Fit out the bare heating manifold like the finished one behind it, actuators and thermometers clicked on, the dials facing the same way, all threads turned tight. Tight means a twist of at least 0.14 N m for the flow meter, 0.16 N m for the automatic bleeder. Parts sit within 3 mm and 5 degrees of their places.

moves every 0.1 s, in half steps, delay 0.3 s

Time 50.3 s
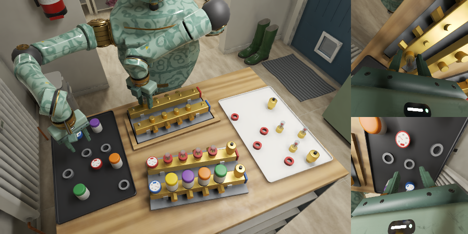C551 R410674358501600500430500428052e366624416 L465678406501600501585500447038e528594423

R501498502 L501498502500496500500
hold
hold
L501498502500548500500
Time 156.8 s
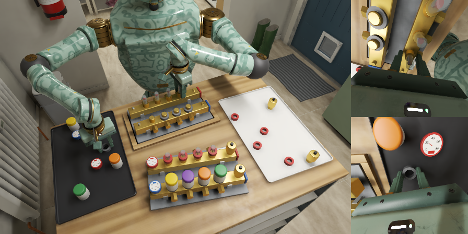C551 R428688364500600500415500447034e372630410 L500676419501600501450500587035e569642417

R594440549500454500500 L550414498500462500500
R602448551500450500500 L583446494500438500500
R604456552502450499500 L607482492501420502500
R602464551502456499500 L617506491500406500500
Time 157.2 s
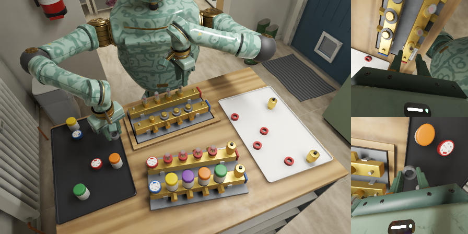C551 R440675370500600500430500429034e378622409 L503659419501600500443500582035e571624419

R593472547500462500500 L617516491502400499500
R573488538499472498500 L610520490502396499500
R553506528501484497500 L605524492502394499513
R529516515502492499500 L601526490499392498500
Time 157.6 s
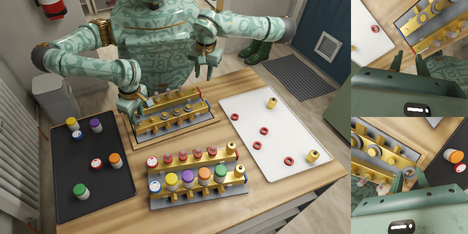C551 R462666381500600500458500409034e392616404 L525655417500600501406499535035e590617436

R510518506 L600526491501392497500
R500514500 L600528491501392497500
L603530489501394497500
R498502501 L609532488501394497500
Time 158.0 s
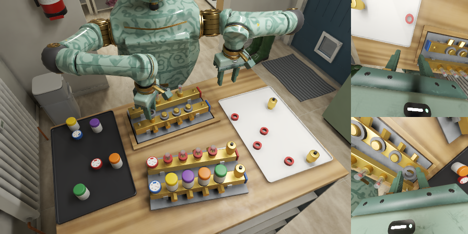C551 R472668386500600500468500405034e401615402 L547660416498600501409499459048e604621454

L614534488501396497500
L610534490501408497500
R500498500 L601534490501422497500
L582530492501442497500
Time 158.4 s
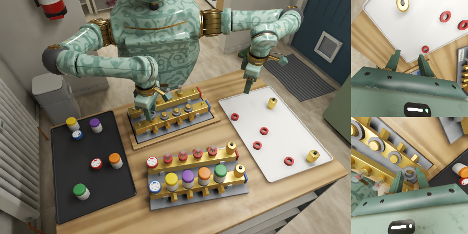C551 R472669386500600500468500405034e401616402 L569667414498600501464500407048e610626469

L564526494501458497500
L542520496501474497500
L525514497499486498500
L513508498499494498500
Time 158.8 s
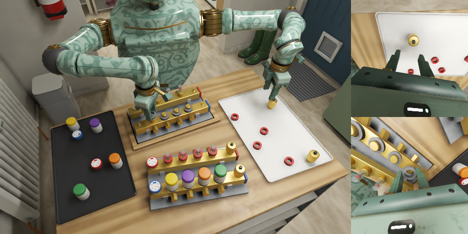C551 R472669386500600500468500405034e401616402 L588673412498600501515501401048e612631478

L504504500
hold
hold
hold
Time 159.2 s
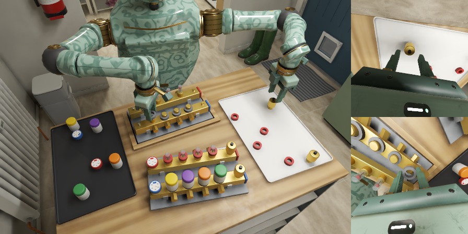C551 R472669386500600500468500405034e401616402 L593676411499600501525501403048e613633479

R498504501
R498510501
R498514501
R498514501
R498516501
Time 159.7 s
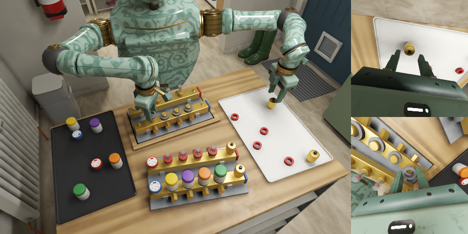C551 R472669386500600500468500405034e401616402 L593676411499600501525501403048e613633479

R501520502
R501520502
R501518502
R498512501
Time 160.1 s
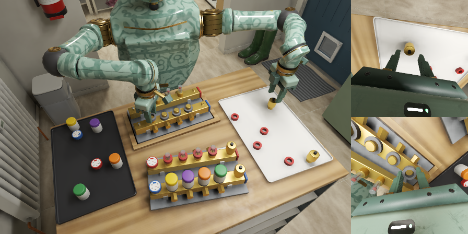C551 R471673386500600500468500405034e401618401 L593676411499600501525501403048e613633479

R498508501
hold
hold
L502522504499490498500
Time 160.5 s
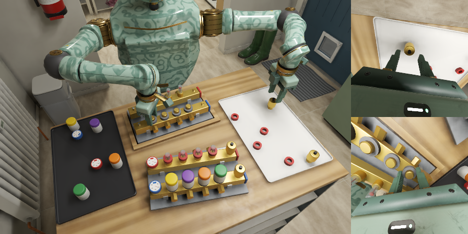C551 R472677386500600500468500405034e401620401 L593676411499600501525501403048e613633479

R500498500499500498512 L503542505499484498500
L504546503500486500500
L501540502
L499528503500498500500
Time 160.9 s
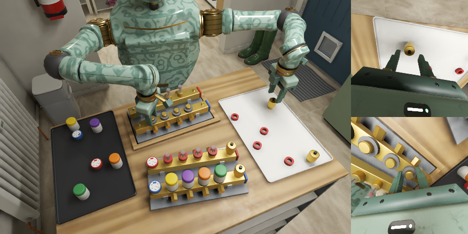C551 R472677386500600500468500405034e401621401 L593678411499600501527501404048e613633479

L499514503
L500504500
hold
L500500500
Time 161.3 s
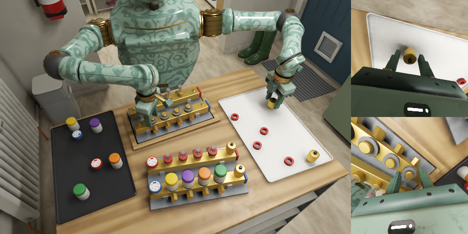C551 R472677385501600500468500405046e401621401 L593686412499600501533501406048e613635481

L500500500500500500460
L499498503500500500460
L499498503500500500460
L500498500500500500490
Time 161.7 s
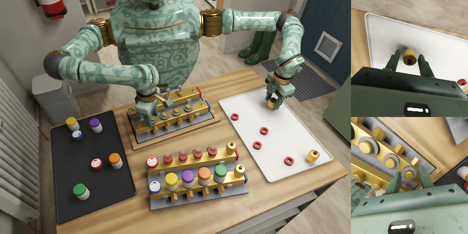C551 R472677385501600500468500405046e401621401 L594687412499600501533501406048e613635480

L500498500500500500490
L498498501500500500490
hold
hold
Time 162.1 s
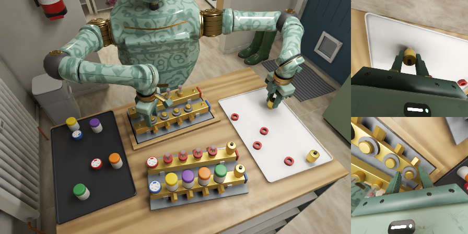C551 R472677385501600500468500405046e401621401 L594687412499600501533501406030e613635480

R499482503 L492484502499492498500
R497460499 L479468499499482498500
R486438489500502500500 L454456497500468500500
R469428477500506500500 L431452495501454502500
R441444455500510500500 L410452492500436500500
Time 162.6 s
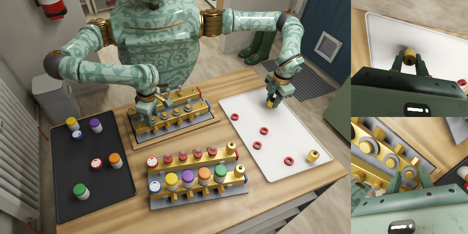C551 R472676386501600500468500405046e401620401 L593686412500600501535501406030e613635480

R416472436501512502508 L396456491500420500500
R404498424501514502500 L388460493501408502500
R403512422500516500500 L388462493499402503500
R404522424500516500500 L390466492499402503500e462424438
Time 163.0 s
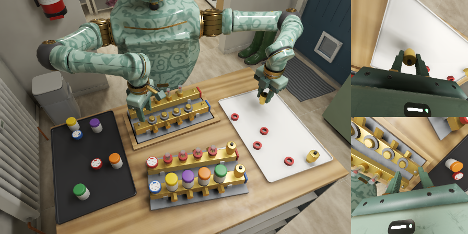C551 R465663380501600500465500407046e396613404 L580677410500600500564500423030e612631474

R405526425499516503500 L390468492501402502500e455420437
R411528429499514503500 L389468490501402502500e442422434
R420528434498512501500 L389470490499408503500
R432526446498510501500 L395474492498422501500
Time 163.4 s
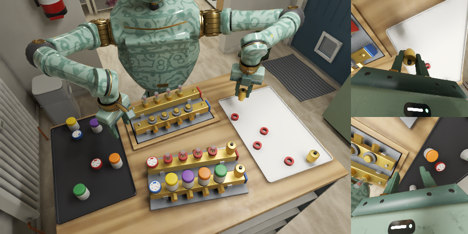C551 R448664366501600500456501410054e387614407 L560670409501600500596500472030e606620460

R448522460498506501500 L404480494499438503500
R467520473498504501500 L422494495499454503500
R483514484 L445506495499470503500
R493508494 L470518497501484502500
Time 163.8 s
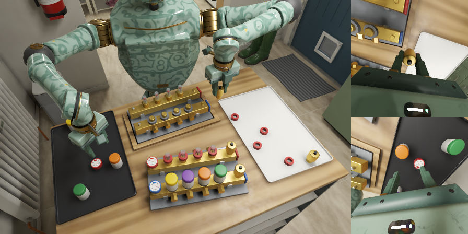C551 R428670350501600501446501416054e383618407 L535663406501600501590498544030e593604447

R497504499 L488524499
L498522501
L501514502
L501506502
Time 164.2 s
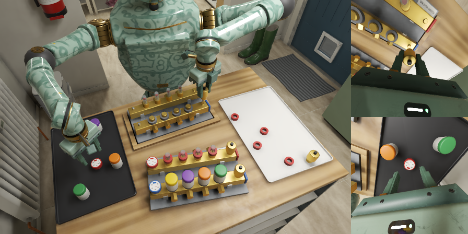C551 R423674346501600500445500417054e383620406 L522664405501600501576499565030e583598441

L500502500
L500500500
hold
R501498502
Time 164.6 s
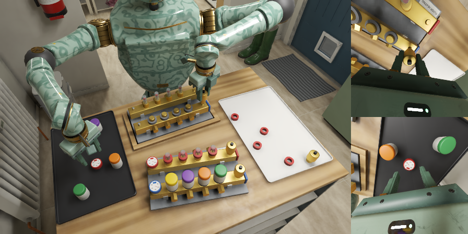C551 R423674346501600500445500417054e383620406 L522668405500600501576499565030e583600439

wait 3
L499502503
L500508504498502501500
L500514504
L499516503
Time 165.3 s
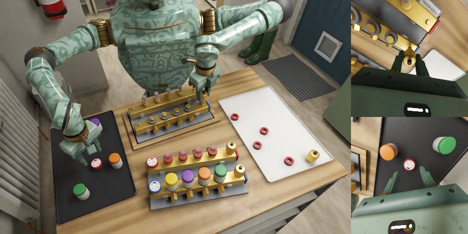C551 R423674346501600500445500417054e383620406 L522668405500600501576499565030e583600439

L499514503
L501510502
L501506502
hold
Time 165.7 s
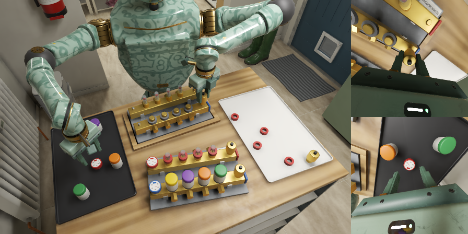C551 R423674346500600500445500417054e383620406 L522671406500600500577500564030e584601439

hold
L500500500500548500500
L500500500499598498500
L500500500499620498500
L500500500500622500500
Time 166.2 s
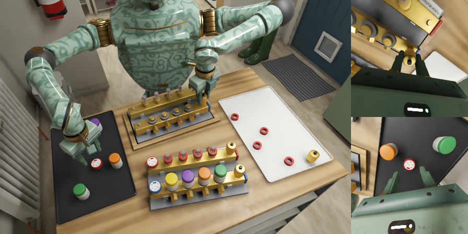C551 R423674346501600500445500417054e383620406 L522672406500600501577500564030e584602438

L500500500499622498500
L498500501499622498500
L498500501499622498500
L498500501499622498500
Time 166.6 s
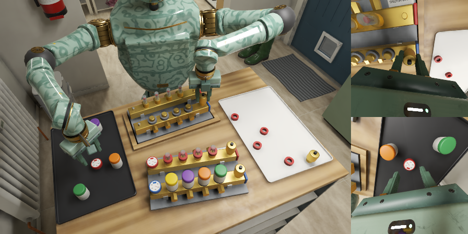C551 R423674346501600500445500417054e383620406 L522672406500600501600500491030e587610436

L498500501499622498500
L498500501500622500500
L499500503498622501500
L499500503498620501500e499548489
